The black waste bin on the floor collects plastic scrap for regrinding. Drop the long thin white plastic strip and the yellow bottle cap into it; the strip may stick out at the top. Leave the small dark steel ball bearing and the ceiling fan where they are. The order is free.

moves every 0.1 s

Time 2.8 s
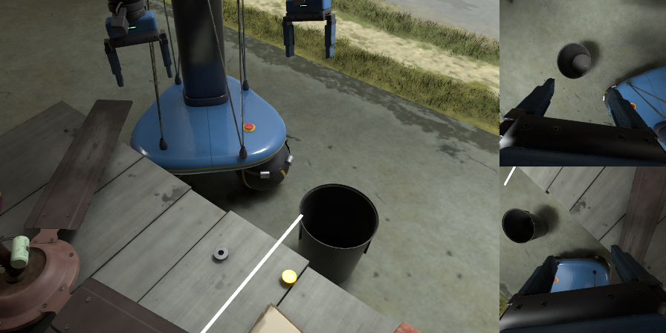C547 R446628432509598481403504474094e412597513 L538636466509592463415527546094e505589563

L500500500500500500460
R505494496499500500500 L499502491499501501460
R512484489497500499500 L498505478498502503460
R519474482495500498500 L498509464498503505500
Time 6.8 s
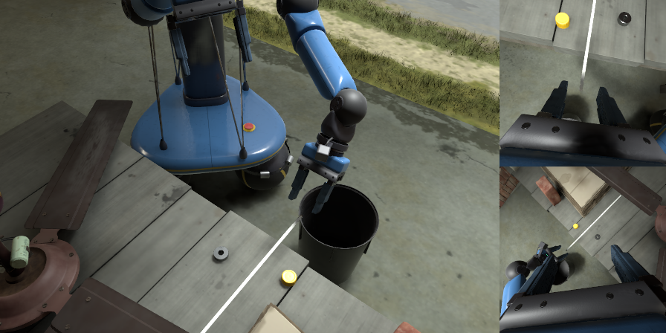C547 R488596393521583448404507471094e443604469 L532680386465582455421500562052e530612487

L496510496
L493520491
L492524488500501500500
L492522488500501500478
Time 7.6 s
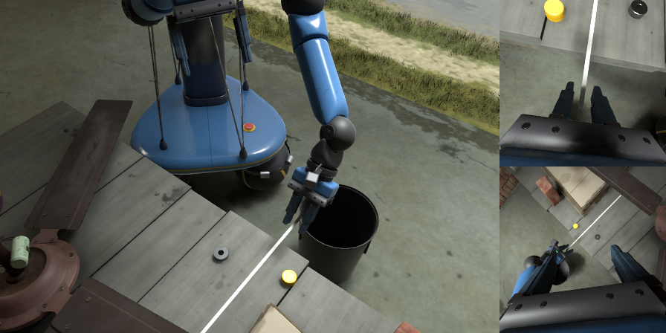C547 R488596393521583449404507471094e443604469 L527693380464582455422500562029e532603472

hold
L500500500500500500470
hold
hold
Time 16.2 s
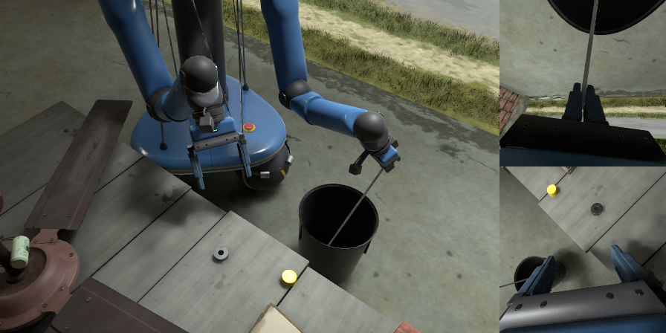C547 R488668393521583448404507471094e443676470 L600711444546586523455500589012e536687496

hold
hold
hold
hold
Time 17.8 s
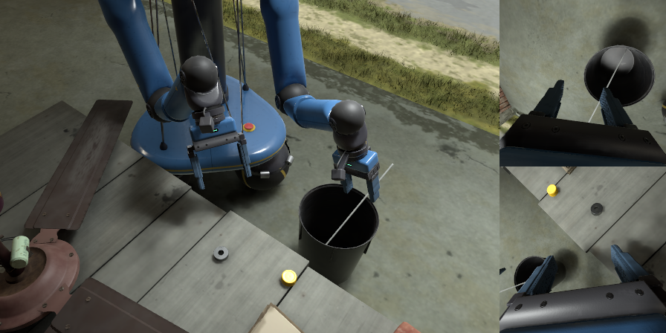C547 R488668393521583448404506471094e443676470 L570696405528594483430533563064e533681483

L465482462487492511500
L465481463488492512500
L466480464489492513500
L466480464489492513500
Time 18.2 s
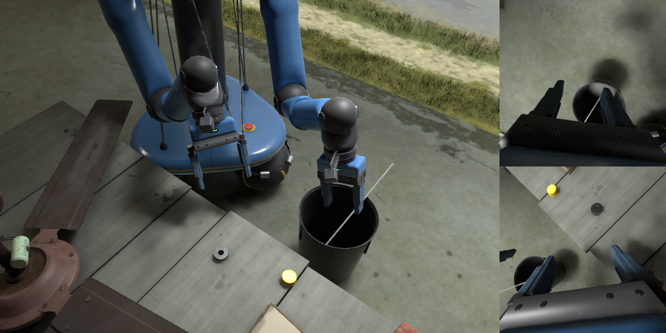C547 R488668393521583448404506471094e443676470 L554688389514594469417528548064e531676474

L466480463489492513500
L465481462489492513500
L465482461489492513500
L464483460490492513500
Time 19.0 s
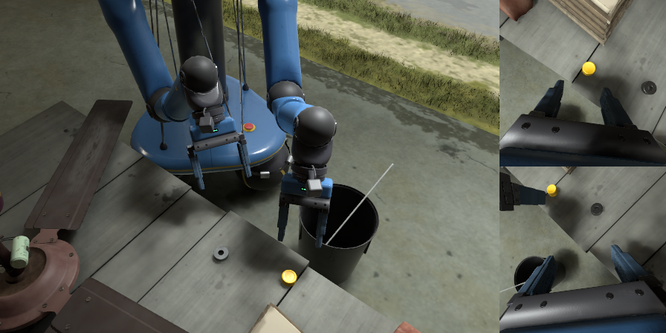C547 R488668393521583448404506471094e443676470 L525674358490584446403503522064e525664459

L486491486496497506500
L493496493
hold
hold
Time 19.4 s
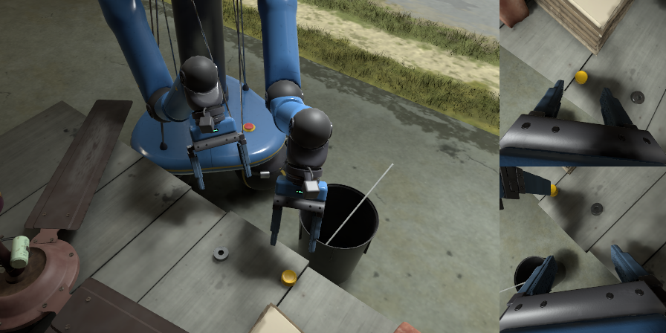C547 R488668393521583448404507471094e443676470 L523672355488582444402500520064e524662458

L500510491
L499521481499499500500
L497526478
L497526480499500500488
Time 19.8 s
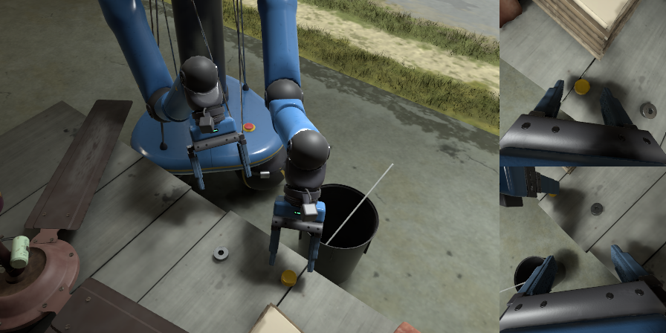C547 R488668393521583448404507471094e443676470 L522681347489582444402500519064e523660456

L498520485
L498513490
L499507495
hold
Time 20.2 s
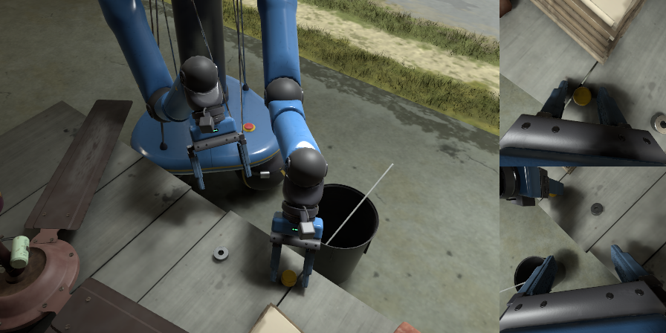C547 R488668393521583448404507471094e443676470 L521687343489582443402500520052e523657454

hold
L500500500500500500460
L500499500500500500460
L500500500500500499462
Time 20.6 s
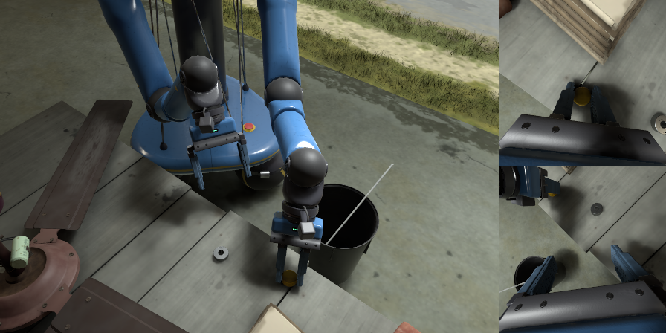C547 R488668393521583448404507471094e443676470 L521687343489581443402500520030e523657454

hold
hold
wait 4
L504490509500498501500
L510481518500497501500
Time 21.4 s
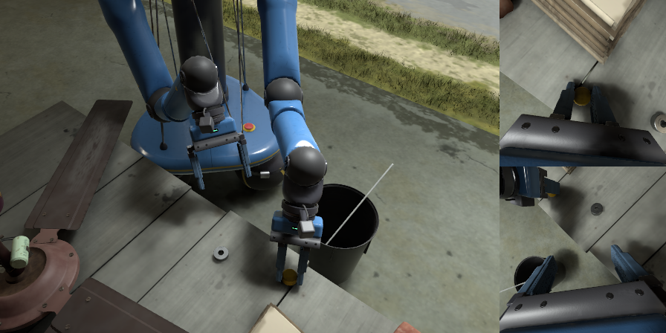C547 R488668393521583448404507471094e443676470 L522685345489581443402500519030e523659455

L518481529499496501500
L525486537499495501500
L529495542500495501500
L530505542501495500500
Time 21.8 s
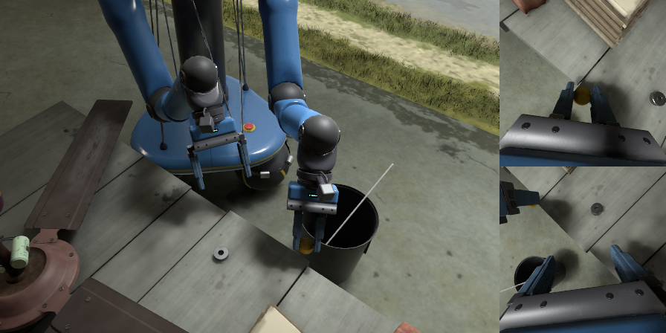C547 R488668393521583448404507471094e443676470 L532679360492580441401499512031e527669465

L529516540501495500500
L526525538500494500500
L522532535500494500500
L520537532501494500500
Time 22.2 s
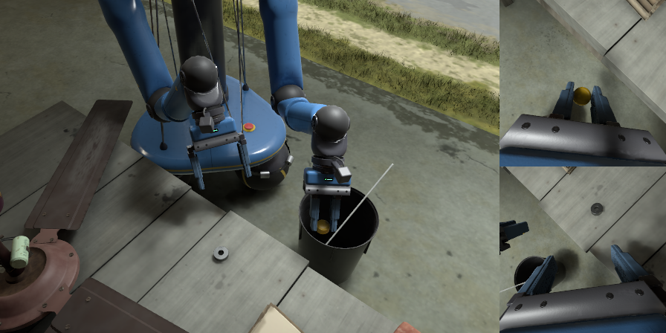C547 R488668393521583448404507471094e443676470 L542687375497581441400499504031e529680480

L518540529501494500500
L515542528500494500500
L514543528500495500500
L514542528501495500500
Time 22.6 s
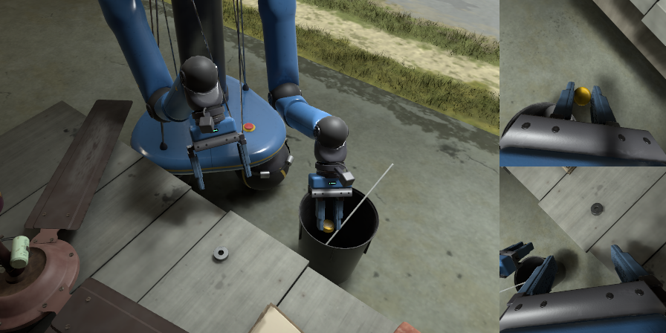C547 R488668393521583448404507471094e443676470 L550708389502581441400499495030e528688495

L514541528501494499500
L515541530501494499500
L515539531500495500500
L516538533500495500500
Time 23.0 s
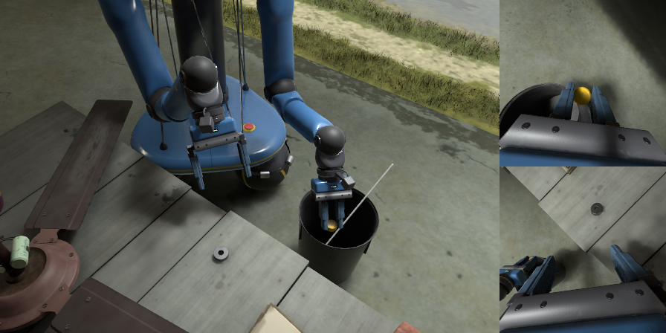C547 R488668393521583448404507471094e443676470 L557726402507582443401499487030e525692509

L517537534501494500500
L517535533501494500500
L516534529500494499500
L514532523500494499500
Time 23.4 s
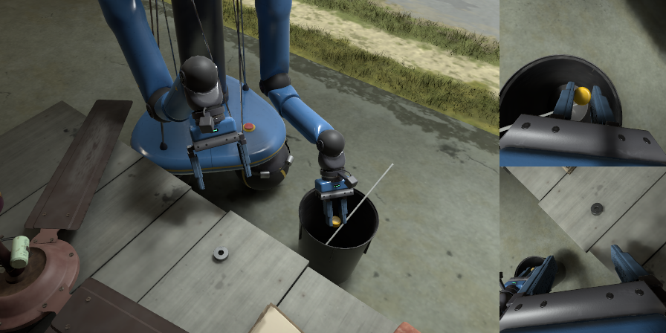C547 R488668393521583448404507471094e443676470 L565742416512582444402499478030e522694520

L510527515500495500500
L506520507500497500500
L502511502
hold
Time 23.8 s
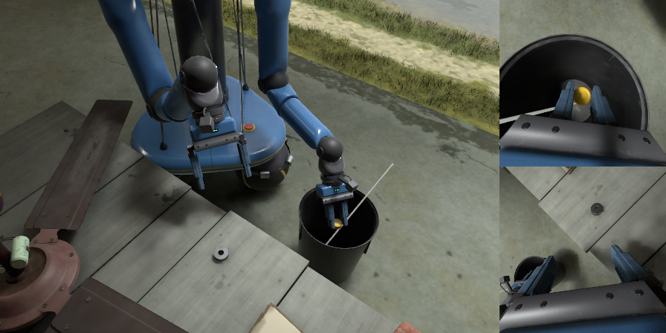C547 R488668393521583448404507471094e443676470 L568751420515582445404500473030e521694523

hold
L500499500
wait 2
L500499500500499500520
hold
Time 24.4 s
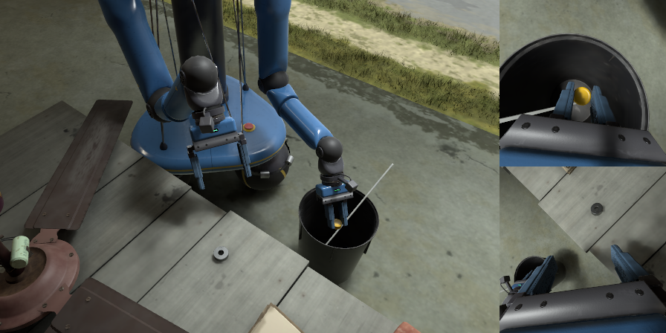C547 R488668393521583448404507471094e443676470 L567751420516582445404500472031e521694523

L500500500
hold
hold
hold
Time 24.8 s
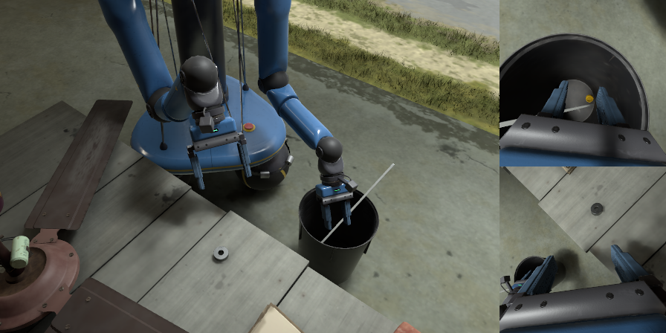C547 R488668393521583448404507471094e443676470 L567751420516582445404500472050e521694523

L500492501500500500520
L500480501
L499467504500500500514
L498456508
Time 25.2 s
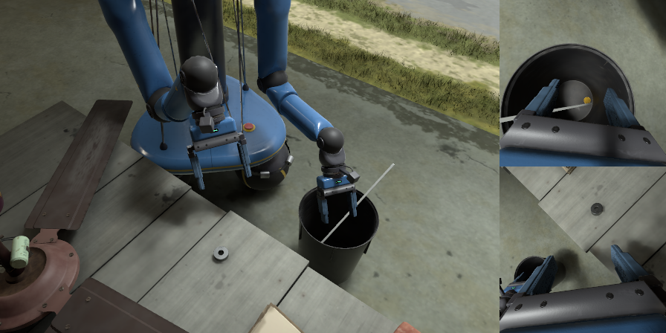C547 R488668393521583448404507471094e443676470 L567740421516582445404500472078e520694524

L497451512500500500508
L495451515
L495458515501500500508
L496470512
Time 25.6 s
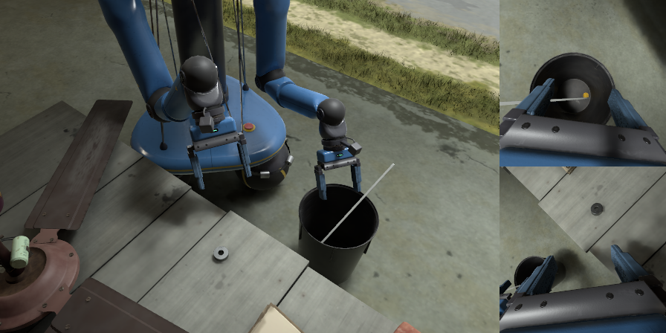C547 R488668393521583448404507471094e443676470 L566720428516582445404500472094e519694527

L497482508
hold
hold
hold
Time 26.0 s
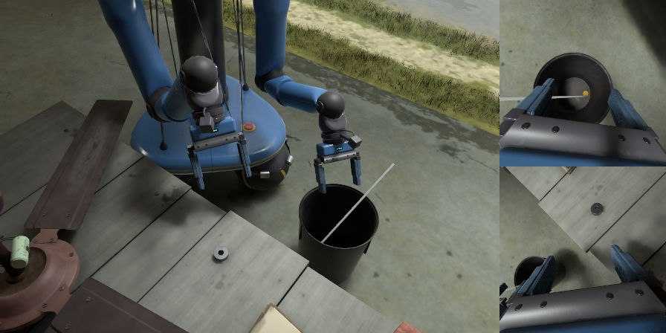C547 R488668393521583448404507471094e443676470 L565718429516582445404500472094e518694527

hold
hold
hold
hold
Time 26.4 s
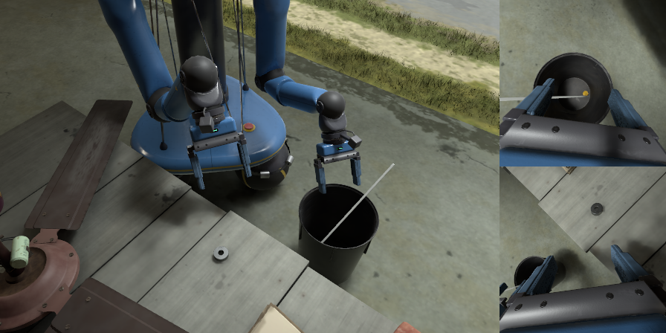C547 R488668393521583448404507471094e443676470 L565718429516582445404500472094e518694527

hold
hold
hold
hold
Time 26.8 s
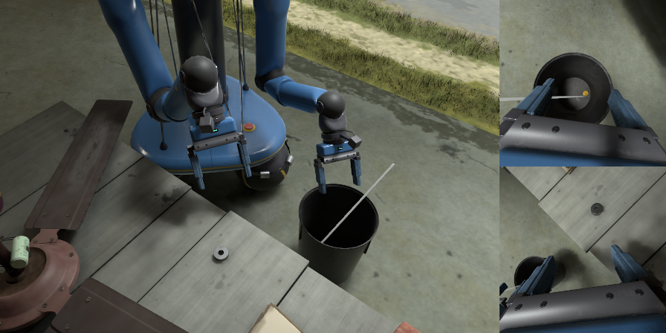C547 R488668393521583448404507471094e443676470 L565718429516582445404500472094e518694527

done
